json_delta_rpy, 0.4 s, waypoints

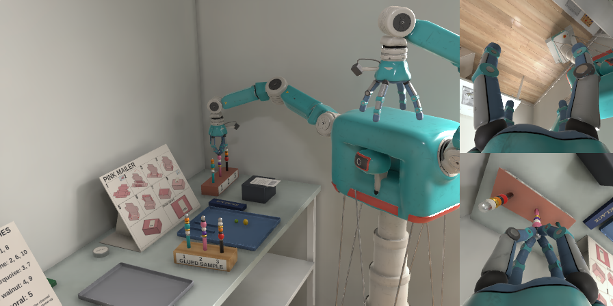R 224 -801 992, -1 0 -100, 93 36 -1, 8, tips 0 -10 123, 12 0 123, 0 11 123, -10 0 123. L 401 290 1399, 1 0 -100, 25 -97 1, 126, tips 0 73 123, 73 0 123, 0 -73 123, -73 0 123. Base. Camera 1399 1105 1713, -52 -80 -31, -83 55 -4

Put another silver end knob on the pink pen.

{"right": {"position": {"x": 0.0, "y": 0.0, "z": -1.0}, "rotation": {"roll": -0.5, "pitch": -0.2, "yaw": -51.7}, "grip": 0.00, "thumb": {"thumb_x": 0.0, "thumb_y": 7.4, "thumb_z": -4.0}, "index": {"index_x": -9.3, "index_y": -1.0, "index_z": -4.3}, "middle": {"middle_x": 1.0, "middle_y": -10.1, "middle_z": -5.0}, "ring": {"ring_x": 10.8, "ring_y": -1.0, "ring_z": -5.8}}, "left": {"position": {"x": 0.7, "y": -0.3, "z": -0.1}, "rotation": {"roll": 0.4, "pitch": 0.3, "yaw": 0.0}}, "base": {"forward": -0.2, "left": 0.0, "turn_left": -0.1}}
